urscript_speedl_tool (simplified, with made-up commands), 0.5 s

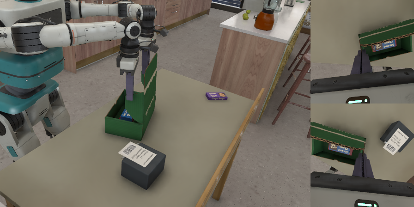R -43 519 849, 5 100 -1, -8 -1 -100, 2. L 8 520 1082, 5 100 -1, -34 1 -94, 2. Base. Camera 1543, 6 54 84, 99 -10 0

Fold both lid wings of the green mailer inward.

right: speedl(in_tool([-0.055, -0.025, 0.034, -0.02, 0.52, 0.39]), a=5)
right: rq_move(254)
left: speedl(in_tool([-0.058, 0.026, 0.033, 0.03, 0.50, -0.38]), a=5)
left: rq_move(255)
set_base([0.000, 0.000, 0.000])
